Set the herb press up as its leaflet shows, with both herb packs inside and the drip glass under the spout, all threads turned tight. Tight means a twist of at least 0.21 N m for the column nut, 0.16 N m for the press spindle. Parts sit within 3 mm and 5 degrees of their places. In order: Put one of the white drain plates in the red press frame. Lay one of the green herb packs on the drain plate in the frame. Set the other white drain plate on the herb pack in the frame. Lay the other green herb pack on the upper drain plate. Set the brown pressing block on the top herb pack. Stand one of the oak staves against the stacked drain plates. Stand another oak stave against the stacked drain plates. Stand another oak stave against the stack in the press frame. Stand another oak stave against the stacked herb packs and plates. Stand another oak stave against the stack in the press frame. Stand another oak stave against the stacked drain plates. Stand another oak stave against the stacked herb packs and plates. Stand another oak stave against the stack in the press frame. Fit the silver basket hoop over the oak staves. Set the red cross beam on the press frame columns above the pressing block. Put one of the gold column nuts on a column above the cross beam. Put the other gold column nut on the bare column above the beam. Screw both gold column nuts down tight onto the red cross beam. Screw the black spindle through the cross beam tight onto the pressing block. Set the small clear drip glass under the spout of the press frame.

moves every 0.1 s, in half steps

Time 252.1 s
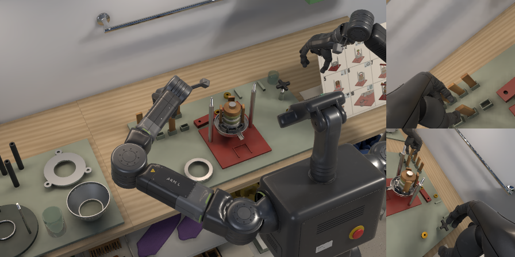C548 R595786577500600500419500558043t515518624i523576625m506576625r491540566l479539559e677782547 L479825566500600500542500409009t515470625i515436626m507457574r490460566l478461560e455780471

hold
hold
hold
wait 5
L501510498t499493500i500505500
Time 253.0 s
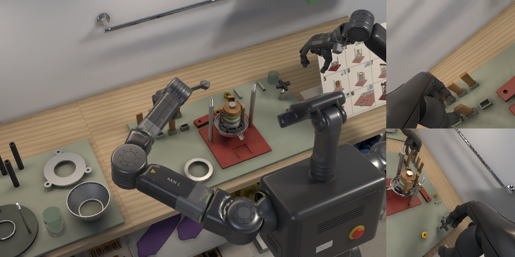C548 R596786577500600500419500558043t515518624i523576625m506576625r491540566l479539559e677782547 L479827566500600500542500409009t515470625i515436626m507457574r490460566l478461560e455780471

L501520498
L501524498t500493500i501506500
L498516499t501494499i501506500
L498508499t500494500i500506500
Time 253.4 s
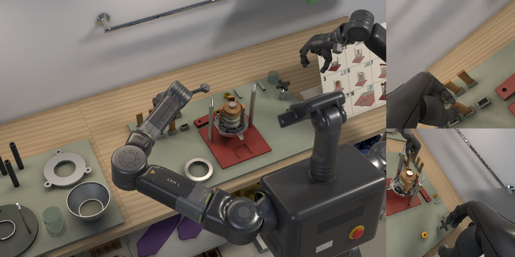C548 R596786577500600500419500558043t515518624i523576625m506576625r491540566l479539559e677782547 L479831566500600500542500409000t515463625i516442626m507457574r490460566l478461560e455782471

L499504497t500497499i500503499
Lt500493497i501507497m500500498r500500498l501499498
Lt501492496i501508496m500500497r500500497
Lt501490497i501509497m500500497r500500497l501500497
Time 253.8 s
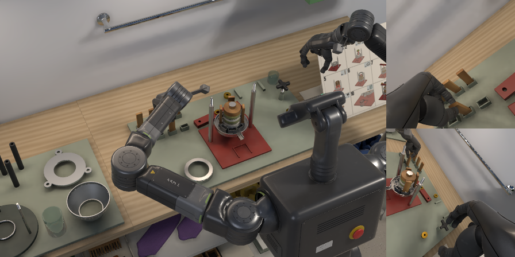C548 R596786577500600500419500558043t515518624i523576625m506576625r491540566l479539559e677782547 L479832566500600500542500409000t515462624i516443626m507457572r490460564l479461558e455782471

Lm500500497r500500497l501500497
Lm500500497r500500497
hold
Lm500500497r500499497l500500498
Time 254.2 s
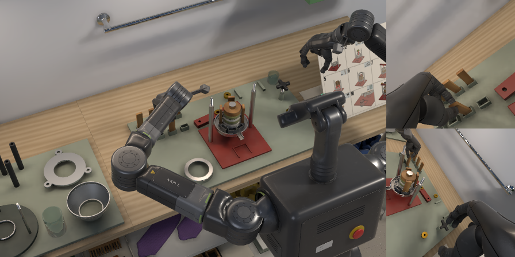C548 R596786577500600500419500558043t515518624i523576625m506576625r491540566l479539559e677782547 L479832566500600500542500409000t515461625i516443626m507456568r490460561l479461555e455782471

hold
Lm500500497l500499498
L501494498
L501486498m500499498r500499499l500499499
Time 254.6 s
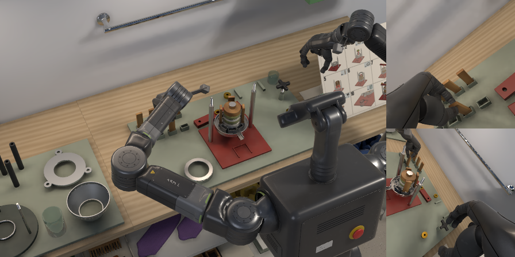C548 R596786577500600500419500558043t515518624i523576625m506576625r491540566l479539559e677782547 L479831566500600500542500409000t515461625i516443626m507456565r490459558l479460553e455782471

L501476498
L499466497
L511456485502496501500
L532448464502494501500
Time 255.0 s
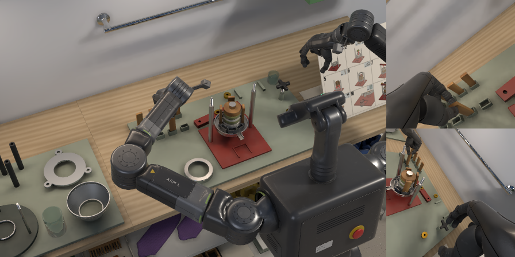C548 R595786577500600500419500558043t515518624i523576625m506576625r491540566l479539559e677782547 L480825564500600501543501410000t515461625i516443626m507455565r490458558l478459553e455780471

L557446438502490501500e499466484
L575444418499486502500e499458482
L588446404499482502500e505454489
L593448402500480500500e511456501
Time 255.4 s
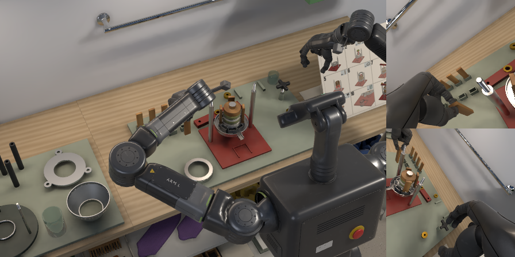C548 R596786577500600500419500558043t515518624i523576625m506576625r491540566l479539559e677782547 L495814549499600502552502415000t515461625i516443626m507455565r490458558l478459553e455773467

L599448409502478501500e524454520
L607448424502476501500e540444542
L615448451499478502500e562432566
L616448491499478502500e589412576
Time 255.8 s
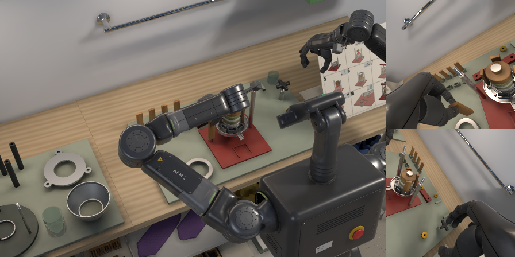C548 R595786577500600500419500558043t515518624i523576625m506576625r491540566l479539559e677782547 L512806537498600503563504422000t515461625i516443626m507455565r490458558l478459553e462762474

L611456537499480502500e610412581
L602470575500478500500e625428583
L585496587500482500500e613466580
L564526577502484501500e590500572
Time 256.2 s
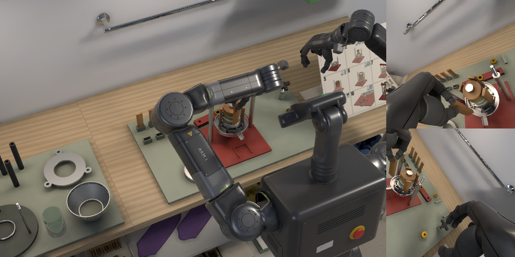C548 R596786577500600500419500558043t515518624i523576625m506576625r491540566l479539559e677782547 L532800548497600502573504432000t515461625i516443626m507455565r490458558l478459553e484749489

L542548552502490501500e558520555
L521556525503494499500e531522534
L506542507503496499500e511518518
L500522500
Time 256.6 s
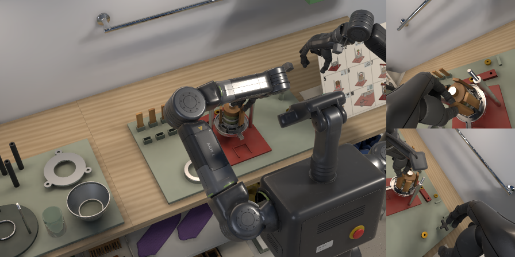C548 R596786577500600500418500558043t515518624i523576625m506576625r491540566l479539559e677782547 L538810556496600503577505436000t515461625i516443626m507455565r490458558l478459553e492752497

L499504497
hold
hold
L500498496503500503500
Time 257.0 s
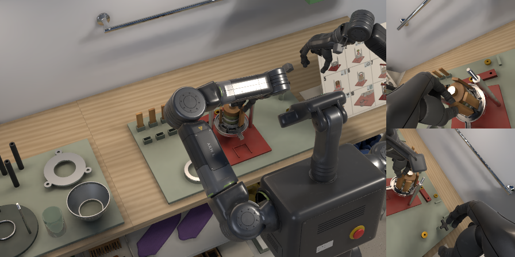C548 R596786577500600500419500558043t515518624i523576625m506576625r491540566l479539559e677782547 L538811556496600503577505436000t515461625i516443626m507455565r490458558l478459553e492753498

L501498494505500504500
L501502494505500504500
L499506497
L498510499
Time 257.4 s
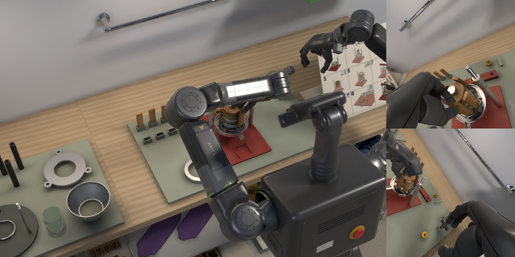C548 R596786577500600500419500558043t515518624i523576625m506576625r491540566l479539559e677782547 L538812556494600506577509437000t515461625i516443626m507455565r490458558l478459553e493753498

L498512499
L499510497
L499508497
hold
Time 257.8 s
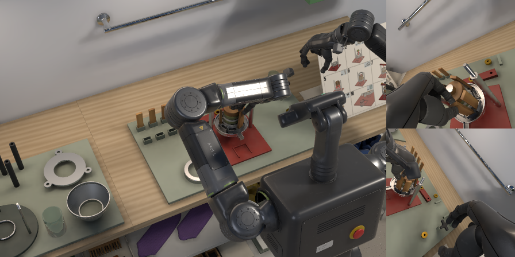C548 R596786577500600500419500558043t515518624i523576625m506576625r491540566l479539559e677782547 L538814556494600506577508437000t515461625i516443626m507455565r490458558l478459553e493754498

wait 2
Lt501494498i501508498
Lt500498499i500503499
L500498496t500501500i500499500
Lt500501500i500498500
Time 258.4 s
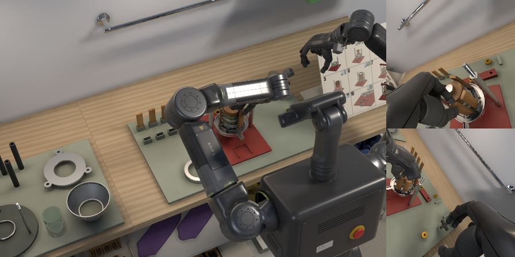C548 R596786577500600500419500558043t515518624i523576625m506576625r491540566l479539559e677782547 L538814556494600506577508437000t514462625i516443626m507455565r490458558l478459553e492754499

Lt500501500i500498500
Lt500502500i499498500
Lt500506500i499495500m500500502r500500501l500500501
Lt500506500m500501505r500501504l500502503
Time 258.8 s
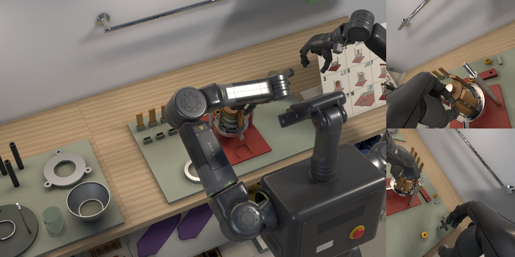C548 R596786577500600500419500558043t515518624i523576625m506576625r491540566l479539559e677782547 L538814556494600506577508437003t514465625i515439626m507455565r490458558l478459553e492754499

Lm499500504r500501504l501502503
Lt501502500m499501506r500500504l501502503
Li500500499m500501505r500499503l501501502
Lr500500502l500500502
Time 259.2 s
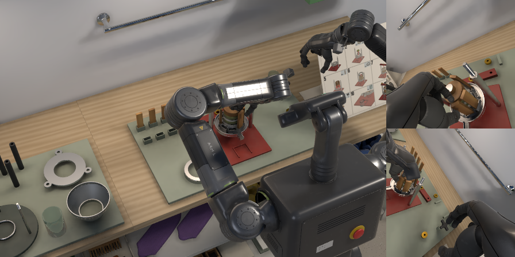C548 R596786577500600500419500558043t515518624i523576625m506576625r491540566l479539559e677782547 L538814556494600506577508437008t515469625i515436626m506457572r490459563l479462557e492754499

Lm500500502r500500502
Ll500500501
Lr500500502l500500501
hold
Lr500501501l500499501
hold
L499496497
hold
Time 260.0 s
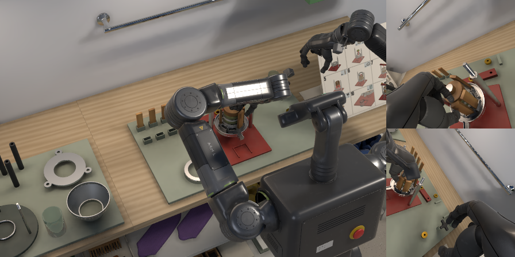C548 R596786577500600500419500558043t515518624i523576625m506576625r491540566l479539559e677782547 L538814556494600506577508437008t515470625i515436625m506457574r491460566l479461559e492754499

L499490497
L496470498500502500500
L485448504500504500500
L456442519498510499500
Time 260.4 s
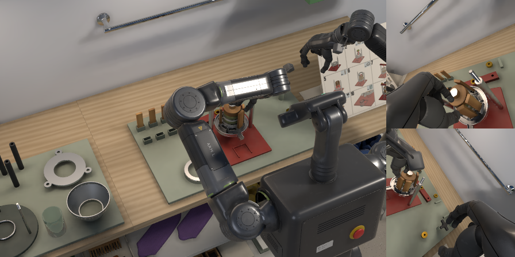C548 R596786577500600500419500558043t515518624i523576625m506576625r491540566l479539559e677782547 L537808556494600506576508435008t515470625i515436625m506457574r491460566l479461559e492752497

L423450538496514498500
L394474555497520497500e435516464
L377496563497524497500e432528465
L372518565497528497500e433540467
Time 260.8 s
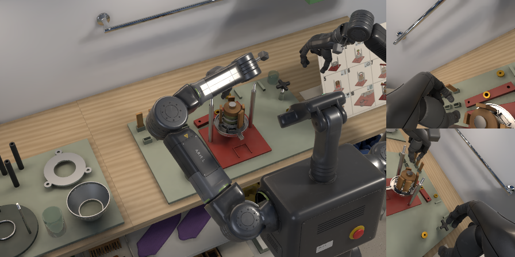C548 R595786577500600500419500558043t515518624i523576625m506576625r491540566l479539559e677782547 L516804567496600503566505425008t515470625i515436625m506457574r491460566l479461559e480754490

L373526565497530497500e440548473
L376540564497530497500e452554485
L377550563499528497500
L392568554499524497500
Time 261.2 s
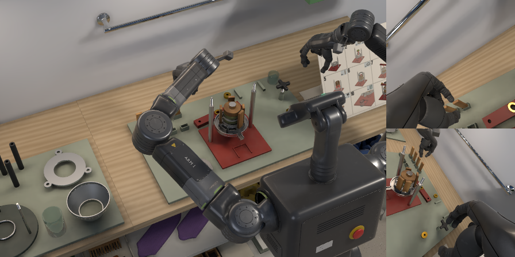C548 R596786577500600500419500558043t515518624i523576625m506576625r491540566l479539559e677782547 L493812580499600501550501414008t515470625i515436625m506457574r491460566l479461559e471764487

L409580544498520499500
L443576529500514500500
L472562514500510500500
L495534502
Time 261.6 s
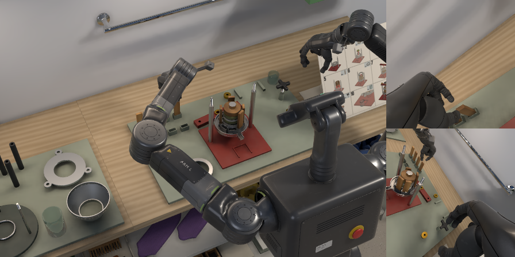C548 R595786577500600500419500558043t515518624i523576625m506576625r491540566l479539559e677782547 L482825585500600499543500410008t515470625i515436625m506457574r491460566l479461559e467775487

hold
hold
L501500498
hold
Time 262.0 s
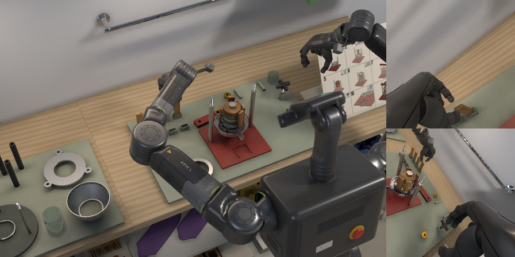C548 R596786577500600500419500558043t515518624i523576625m506576625r491540566l479539559e677782547 L483827585500600500542500409008t515470625i515436625m506457574r491460566l479461559e467776488

hold
L501508498t500496499i500502500
L501520498t500494499i501504500e500506500
L499524497t500494500e501506503
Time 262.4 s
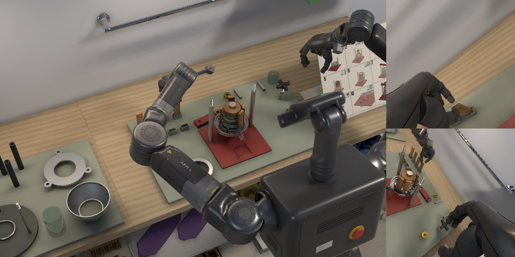C548 R596786577500600500419500558043t515518624i523576625m506576625r491540566l479539559e677782547 L483830586500600500542500409003t515465624i516439625m506457574r491460566l479461559e467776488

L499516497i501504500
L499508497t500497500i500504500
Lt500495500i500504500
Li500504500
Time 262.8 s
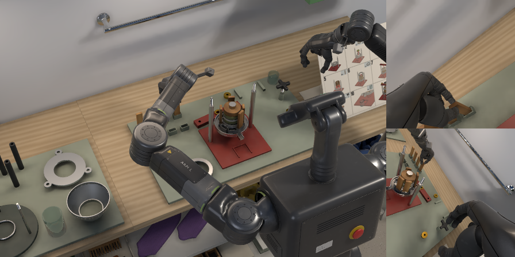C548 R596786577500600500419500558043t515518624i523576625m506576625r491540566l479539559e677782547 L483832585500600500542500409000t515462625i516442626m506457574r491460566l479461559e467777488

Lt500497499i500503499
Lt500494497i501507497m500500497r500500497l500500498
Ll501500497
Lt501491498i502508498m500500497r500500497
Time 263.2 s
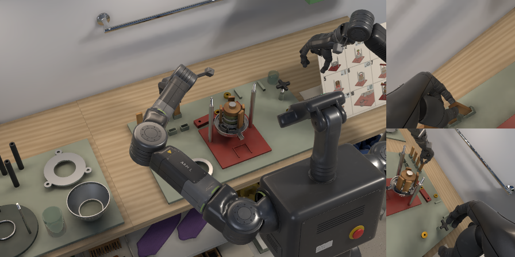C548 R596786577500600500419500558043t515518624i523576625m506576625r491540566l479539559e677782547 L483832586500600500542500409000t515462624i516443625m506457571r491460563l479461557e467777488

Lt501491498i501507498m500500497r500500497l501499498
Lm500500497l500500498
Li501508498m500500497r500500497l500500498
hold
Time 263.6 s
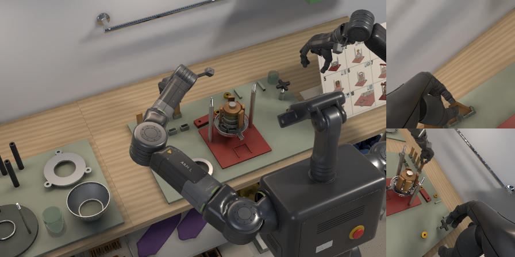C548 R596786577500600500419500558043t515518624i523576625m506576625r491540566l479539559e677782547 L483832585500600500542500409000t515461625i516443626m506456568r491460561l479460555e467777488

L499494497m500500497r499499498l500499498
L499488497
L499476497
L499466497i501508497m500499498r500499499l500499499
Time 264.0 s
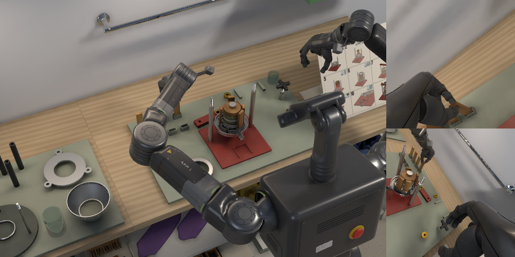C548 R596786577500600500419500558043t515518624i523576625m506576625r491540566l479539559e677782547 L483829586500600500542500409000t515461625i516443626m506456566r490459559l478459553e467776488

L511448494502506501500
L531426490500520500500
L557408482498534499500r500499499
L579402477497548501500e509460495
